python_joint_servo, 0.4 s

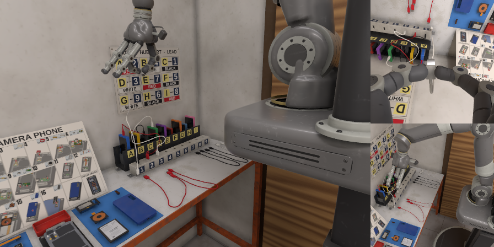R joints -2 10 4 107 -18 61 -106, 588 48 1227, 19 2 -98, -10 99 0, 9, tips 0 -19 158, 30 125 157, 0 13 159, -30 124 158. Torso joints 879. Base. Camera -108 535 1267, 68 -68 -27, -72 -70 -4
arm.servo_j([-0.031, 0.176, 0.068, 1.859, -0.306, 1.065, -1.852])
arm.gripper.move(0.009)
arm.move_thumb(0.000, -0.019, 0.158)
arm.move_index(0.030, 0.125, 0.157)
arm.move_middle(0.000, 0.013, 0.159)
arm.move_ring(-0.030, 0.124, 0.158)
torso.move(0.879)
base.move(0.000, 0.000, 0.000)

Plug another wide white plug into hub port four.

arm.servo_j([-0.023, 0.092, 0.065, 1.849, -0.305, 1.072, -1.848])
arm.gripper.move(0.000)
arm.move_thumb(0.000, -0.005, 0.149)
arm.move_index(0.030, 0.126, 0.156)
arm.move_middle(0.000, -0.006, 0.147)
